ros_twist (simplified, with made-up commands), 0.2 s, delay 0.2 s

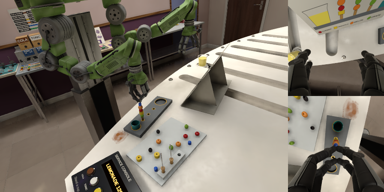R 408 -79 153, 0 0 -100, -98 -18 0, 0, tips 19 -5 146, 18 7 147, -18 9 146, -18 -4 146. L 447 442 242, 0 0 -100, -28 -96 0, 126, tips 18 74 147, 18 -74 147, -18 -74 147, -18 74 147. Base. Camera 881 -604 595, -55 65 -52, 80 58 -14

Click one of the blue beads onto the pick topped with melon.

right_twist: {linear: {x: 0.000, y: 0.003, z: -0.027}, angular: {x: 0.00, y: 0.00, z: 0.00}}
right_gripper: {position: 0.000}
right_thumb: {thumb_x: 0.000, thumb_y: 0.000, thumb_z: 0.000}
right_index: {index_x: 0.000, index_y: 0.000, index_z: 0.000}
right_middle: {middle_x: 0.000, middle_y: 0.000, middle_z: 0.000}
right_ring: {ring_x: 0.000, ring_y: 0.000, ring_z: 0.000}
left_twist: {linear: {x: 0.000, y: 0.000, z: 0.000}, angular: {x: 0.00, y: 0.00, z: 0.00}}
left_gripper: {position: 0.126}
left_thumb: {thumb_x: 0.000, thumb_y: 0.000, thumb_z: 0.000}
left_index: {index_x: 0.000, index_y: 0.000, index_z: 0.000}
left_middle: {middle_x: 0.000, middle_y: 0.000, middle_z: 0.000}
left_ring: {ring_x: 0.000, ring_y: 0.000, ring_z: 0.000}
cmd_vel: {linear: {x: 0.000, y: 0.000}, angular: {z: 0.00}}
